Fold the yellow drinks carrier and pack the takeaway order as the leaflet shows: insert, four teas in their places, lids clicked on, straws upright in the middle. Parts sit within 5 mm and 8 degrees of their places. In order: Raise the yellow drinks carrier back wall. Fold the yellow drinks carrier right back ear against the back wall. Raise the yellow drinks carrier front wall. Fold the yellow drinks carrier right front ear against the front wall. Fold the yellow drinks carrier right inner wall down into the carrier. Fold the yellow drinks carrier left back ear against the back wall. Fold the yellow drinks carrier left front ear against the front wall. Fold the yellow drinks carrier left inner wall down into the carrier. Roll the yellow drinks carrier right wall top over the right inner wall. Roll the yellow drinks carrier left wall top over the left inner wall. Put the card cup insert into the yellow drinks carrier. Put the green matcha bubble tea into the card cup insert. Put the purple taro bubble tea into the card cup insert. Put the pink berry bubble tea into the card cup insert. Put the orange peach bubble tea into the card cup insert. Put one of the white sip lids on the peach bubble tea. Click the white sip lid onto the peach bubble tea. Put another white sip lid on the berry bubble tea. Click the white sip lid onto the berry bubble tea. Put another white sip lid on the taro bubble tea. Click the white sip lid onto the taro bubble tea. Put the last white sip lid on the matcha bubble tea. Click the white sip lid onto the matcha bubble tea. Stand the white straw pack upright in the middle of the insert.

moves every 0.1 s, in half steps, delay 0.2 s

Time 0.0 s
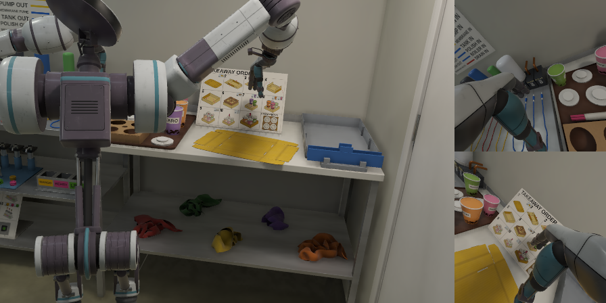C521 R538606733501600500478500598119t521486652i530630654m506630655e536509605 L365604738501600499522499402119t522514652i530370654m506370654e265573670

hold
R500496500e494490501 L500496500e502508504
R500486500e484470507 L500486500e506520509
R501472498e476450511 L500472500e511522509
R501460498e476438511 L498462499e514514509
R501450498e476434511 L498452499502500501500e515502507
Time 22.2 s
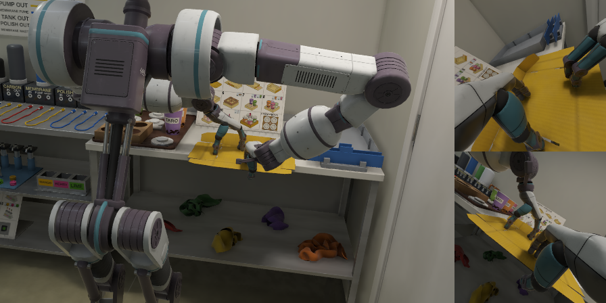C521 R532661642494587550490450586055t522520653i529596654m506596655e607553542 L511658677501600501414501449103t521504653i530380655m506381655e372601673

R505440529t499503500
R508450543 Lm501494501
R509464553t499504500
R510484563t499506500 Lm501494501
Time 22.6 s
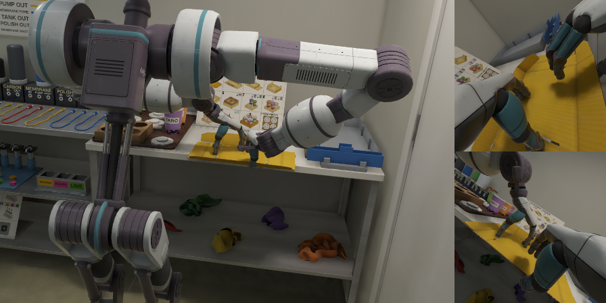C521 R532651648494587549490450586058t522517653i529596654m506596655e608547540 L511658677501600501414501450103t521504653i530380655m506380654e372601673

R511502566t499507500
R509518560t499508500
R510528549502500501500t499508499 Lt501496501
R507514507t500508499
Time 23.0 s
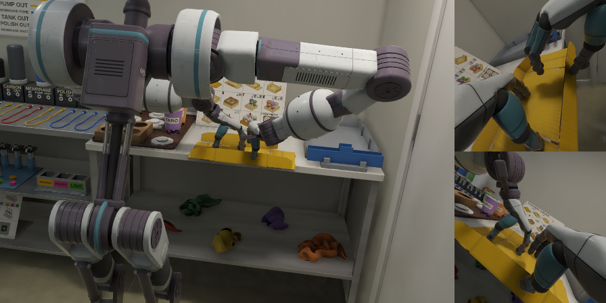C521 R534646659494587549490451586059t521516654i529596654m506596655e608549542 L511658677501600501414502450103t521504653i530380655m506380654e372601673

R509496468
R518492441503502499500
R534500431503506499500 Lt501497501m502498501
R553514439502506501500
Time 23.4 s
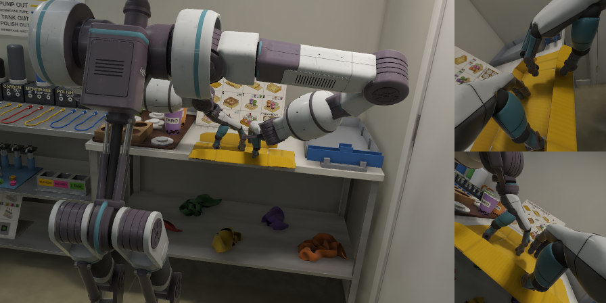C521 R535647660494587549490451587051t521524653i529596654m506596655e608550543 L511658677501600501414501450104t521504653i530380655m505378655e372601673

R569524454500506500500t500497500
R584526468499506502500t500496501e494460475 Lm502499501
R589522483499508502500t500496501e494472480
R576508510t500497500 Lm501500501
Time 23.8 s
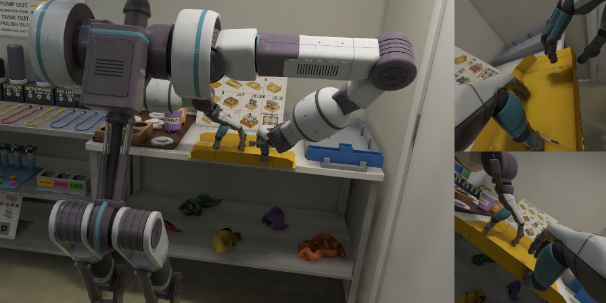C521 R542647649496586550493449586050t521525653i529596654m506596655e607539537 L511658677501600501414501450104t521503653i530380655m506377655e372601673

R552494542498504499500
R522484566
R495478575 Lt501498501m501501501
R470480571
